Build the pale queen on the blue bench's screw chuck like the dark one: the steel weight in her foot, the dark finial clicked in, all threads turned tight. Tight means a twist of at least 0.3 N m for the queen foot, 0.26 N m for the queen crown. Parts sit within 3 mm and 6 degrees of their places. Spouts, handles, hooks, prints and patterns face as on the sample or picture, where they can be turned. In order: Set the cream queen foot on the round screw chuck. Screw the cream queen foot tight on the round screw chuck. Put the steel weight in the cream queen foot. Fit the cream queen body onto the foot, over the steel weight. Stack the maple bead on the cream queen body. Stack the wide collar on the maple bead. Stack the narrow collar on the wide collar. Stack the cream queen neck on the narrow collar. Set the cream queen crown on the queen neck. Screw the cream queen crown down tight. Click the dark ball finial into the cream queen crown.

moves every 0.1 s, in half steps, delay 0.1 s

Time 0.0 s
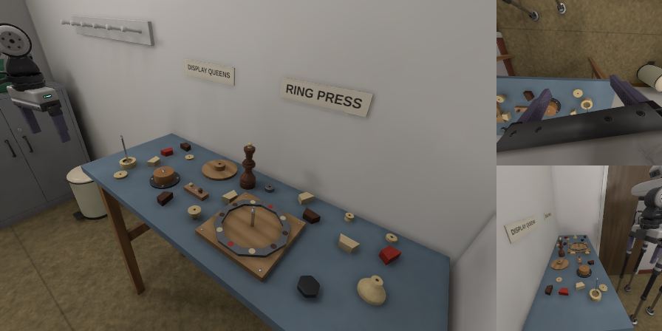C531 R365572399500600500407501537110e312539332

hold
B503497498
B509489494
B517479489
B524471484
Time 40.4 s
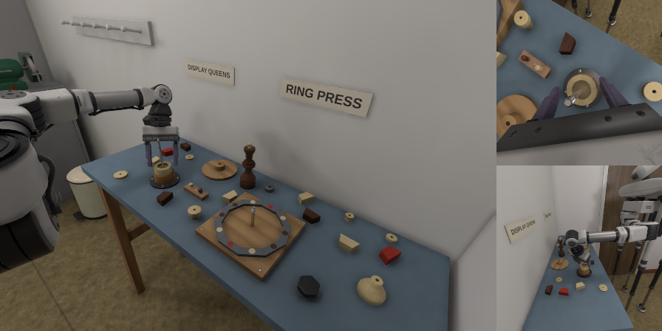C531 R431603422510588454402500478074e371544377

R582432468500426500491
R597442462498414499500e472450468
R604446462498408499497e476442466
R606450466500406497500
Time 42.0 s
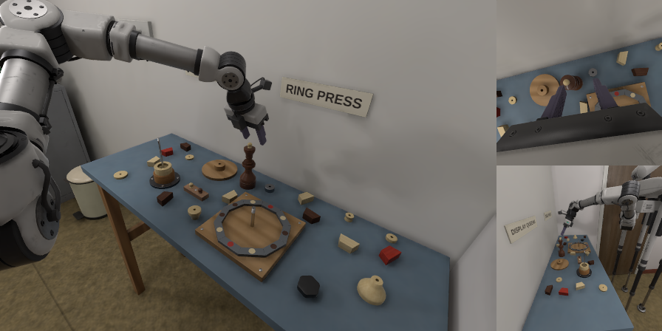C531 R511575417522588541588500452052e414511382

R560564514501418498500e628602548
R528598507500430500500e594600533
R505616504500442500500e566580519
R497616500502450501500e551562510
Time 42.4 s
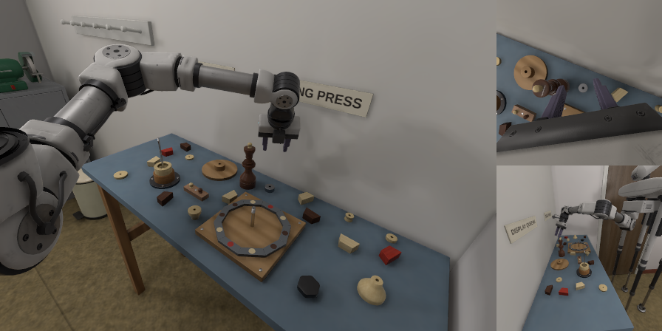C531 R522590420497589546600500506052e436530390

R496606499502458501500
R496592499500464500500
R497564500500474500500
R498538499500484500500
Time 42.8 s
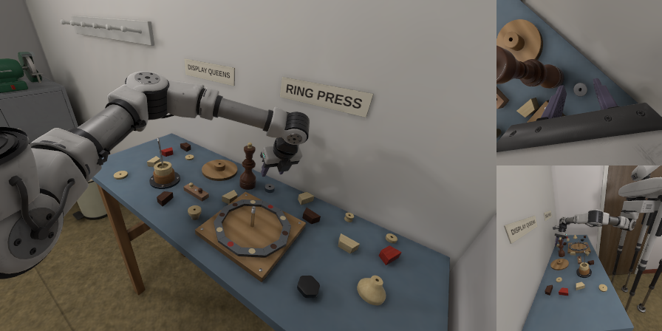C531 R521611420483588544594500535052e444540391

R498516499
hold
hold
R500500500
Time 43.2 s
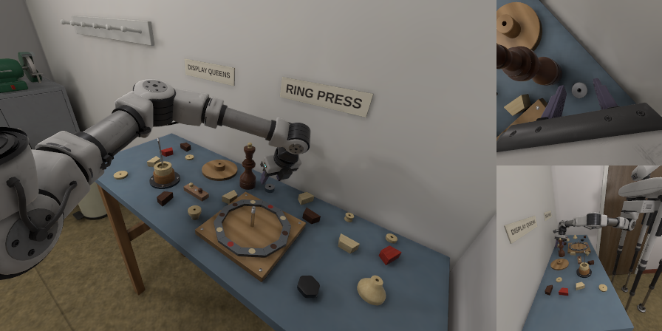C531 R521614420481588543592500539052e445541391

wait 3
R498512499
R497522498
R497528498
R498524499
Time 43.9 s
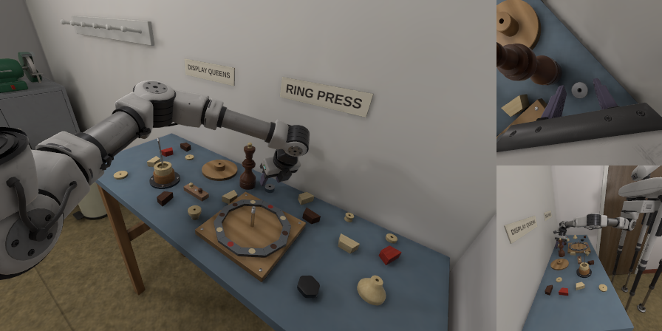C531 R520617419481588543592500539052e445543391

R500516497
hold
hold
R500500500500500500460
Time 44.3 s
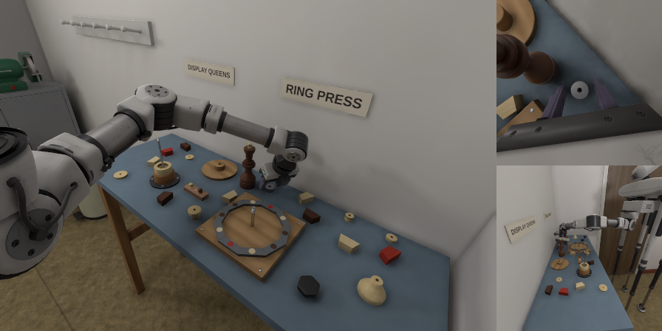C531 R520620419481588543592500539052e445544391

R500500500500500500460
R500500500500500500460
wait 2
R500500500500500500460
R500500500500500500490
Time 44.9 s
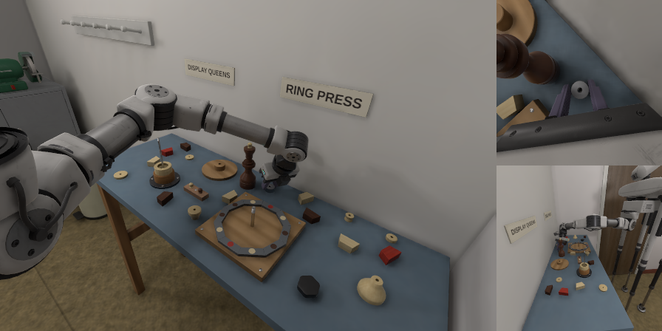C531 R520620419481588543592500539033e445544391

R500500500500500500490
R500500500500500500490
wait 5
R500486500
R500470500
R500442500
R500418500500502500500
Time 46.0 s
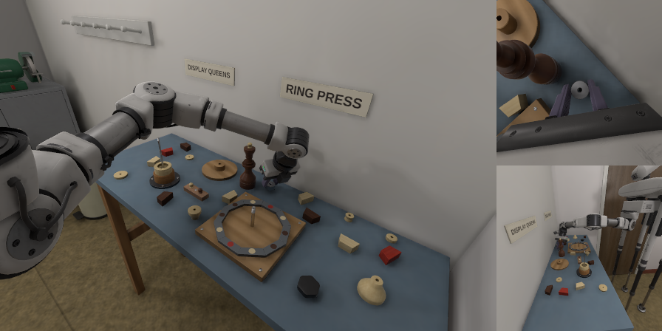C531 R520614419481588543592500539033e444541391

R500396500
R500386500500504500500
R497382500
R490386500500504500500
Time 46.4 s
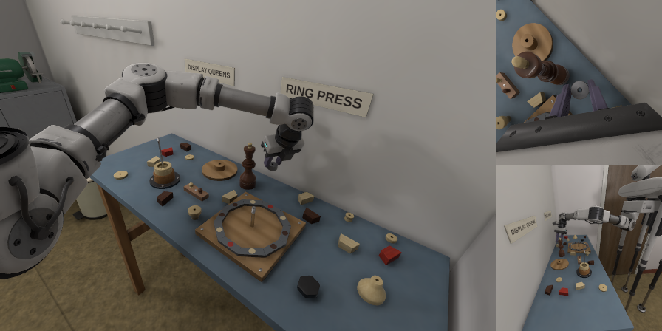C531 R520591419483588544593500537033e441530389

R464400500500506500500
R436416500500512500500
R409440505500514500500
R394462505500516500500e383482497
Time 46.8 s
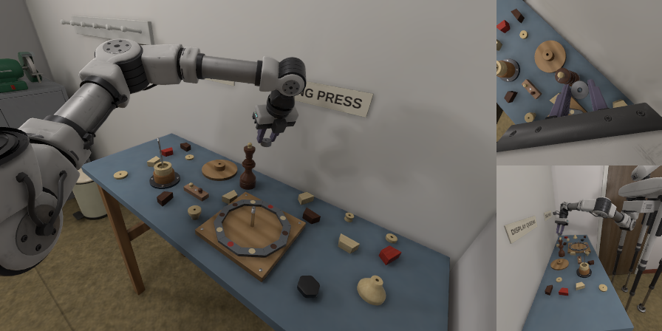C531 R508573419486588545596500530033e427519387

R387478505499516502500e374514502
R387484505499516502500e373524496
R387488505500516500500e374516482
R385494503502518501500e374512469
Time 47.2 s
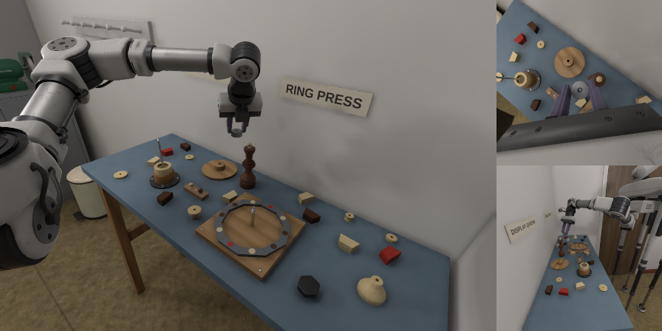C531 R485569419492588546598499518033e401522385

R384500505500518503500
R384506505499516502500
R385510503499516502500
R385512503500518500500
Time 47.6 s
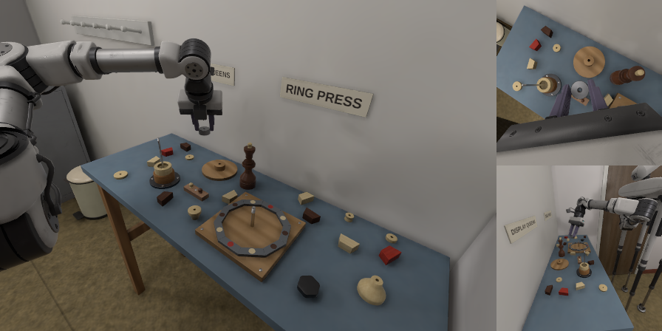C531 R461570420497588547600500505033e375526375

R387514505500518500500
R388516503500516500500
R396516502499514502500e416526419
R409516502499514502500
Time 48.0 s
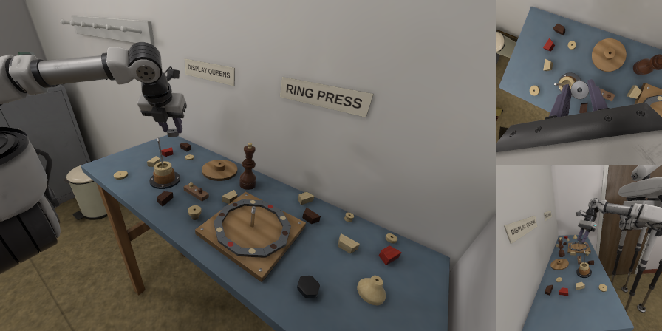C531 R438573420504588547600500493033e354534359

R435510502499510502500
R460506502500506500500
R482502501
hold
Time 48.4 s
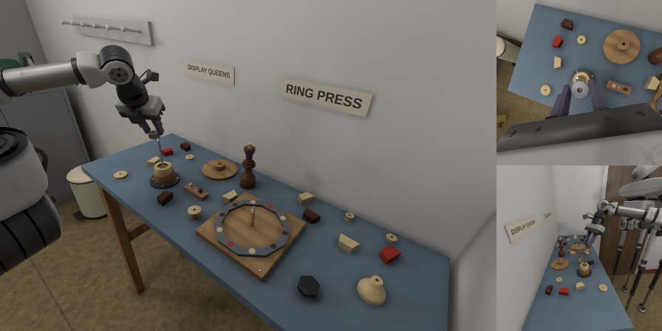C531 R428574420506588547599500487033e347538350

R500500500
hold
hold
R500500500
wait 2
R501500506
R503502512
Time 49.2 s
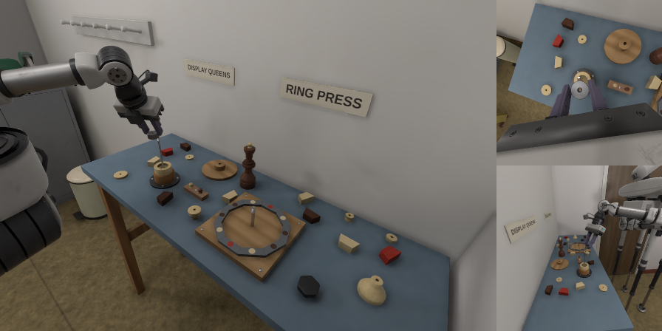C531 R428575420506588547599500488033e347538350

R504504521
R504506524
R501506521
R503506515
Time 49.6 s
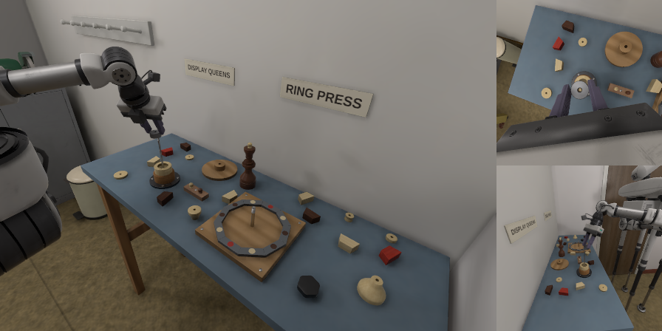C531 R428576424506588547599500488033e349538353

R503506510
R501506506
R499506502
R500506500
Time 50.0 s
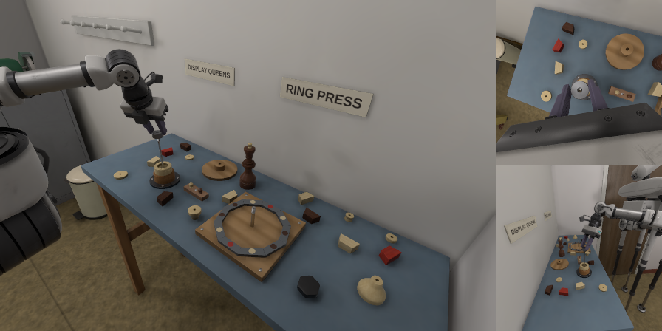C531 R429577426506588547599500488033e349539354

R500506500
R500508500
R500512500
R500516500
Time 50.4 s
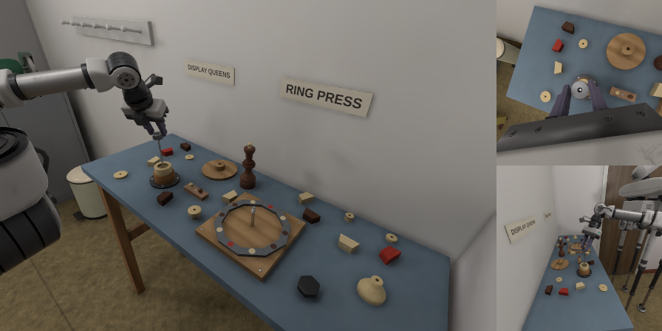C531 R429579426506588547599500488033e349540354

R500522500
R498530499
R498544499
R500556500
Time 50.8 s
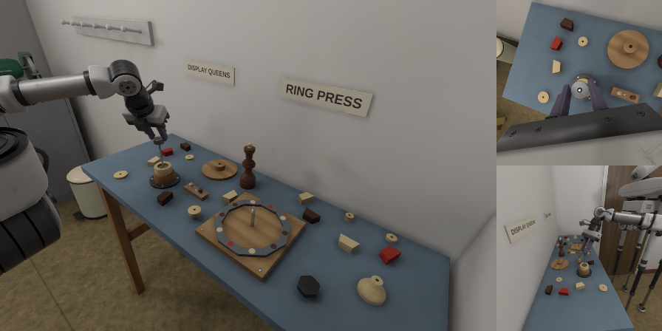C531 R429584426506588547599500488033e348543354

R500564500
R500564500
R500564500
R500560500
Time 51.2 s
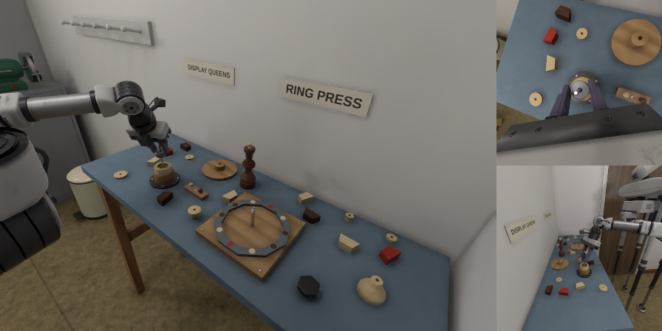C531 R429598426506588547599500488033e348550354

R500546500
R498530499
hold
R500504500
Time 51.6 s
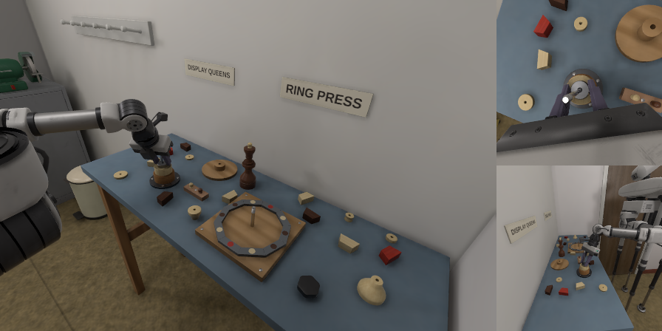C531 R429606426506588547599500488033e347554354

hold
hold
R500504500500500500515
hold
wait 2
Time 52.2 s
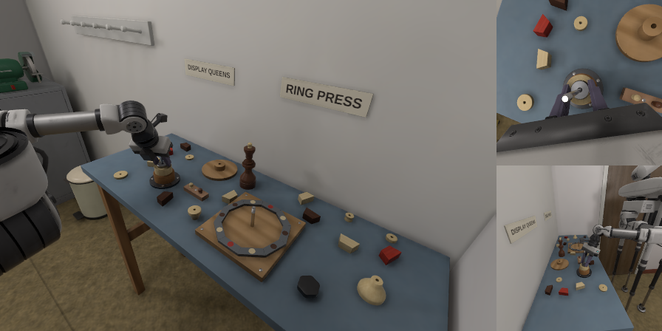C531 R429606426506588547599500488033e347554354

hold
hold
hold
hold
R503492500
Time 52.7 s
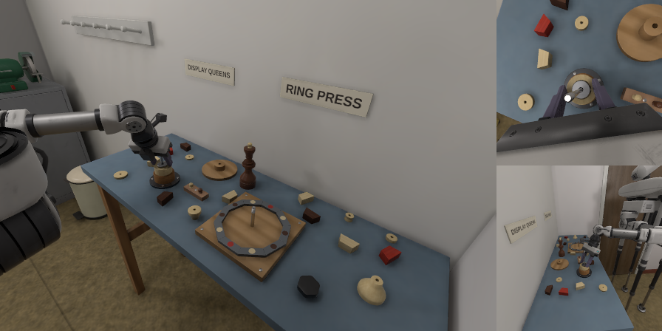C531 R428606426506588547599500488047e347554354

R504474501
R502444501499502502500
R501420498
R508402493500504500500
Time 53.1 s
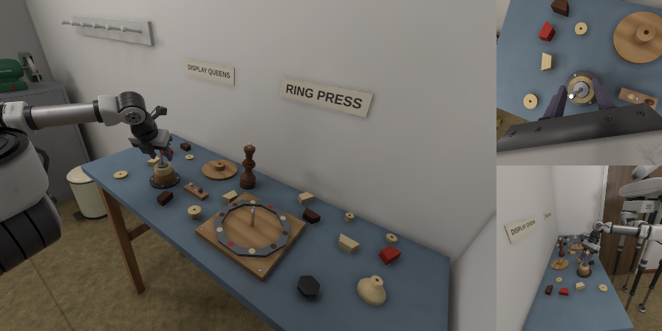C531 R429596426506588547599500487048e348548354

R522398485500506500500
R550424466500508500500
R578458447500512500500
R594488436500514500500
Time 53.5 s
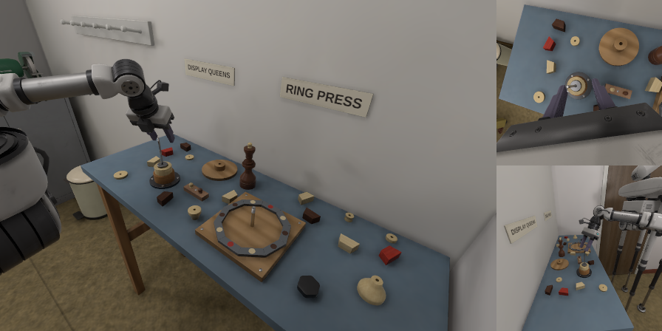C531 R438580420509588546598500481048e352539357

R596502433500514500500
R596506433500516500500
R597506432498516499500
R597506432498516499500
